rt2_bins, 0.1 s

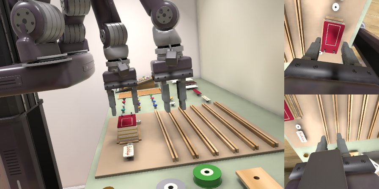R 386 -287 118, 0 0 -100, 100 2 0, 29. L 254 -181 95, 0 0 -100, -100 3 0, 57. Base. Camera 275 -832 292, 5 97 -23, 99 -9 -12

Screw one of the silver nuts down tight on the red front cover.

0 128 128 128 128 128 128 175 128 128 130 128 128 128 100 128 128 128
